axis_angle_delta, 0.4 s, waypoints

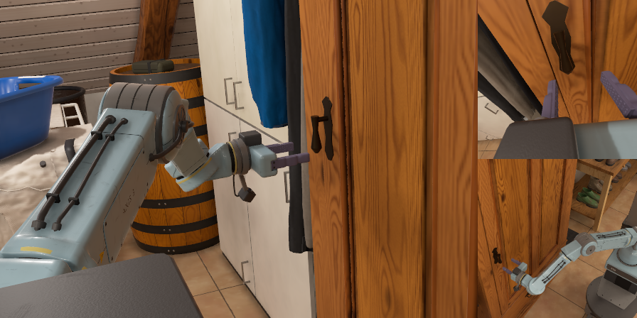R 661 -500 1010, 1 -100 -1, -100 -1 -5, 61. Base. Camera -332 -98 1322, 92 -28 -29, -31 -95 -9

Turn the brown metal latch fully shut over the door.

position: -0.1 7.2 0.0; rotation: 0.79 0.03 -0.61 0.3; gripper: 7.2
base: 0.0 0.0 0.0
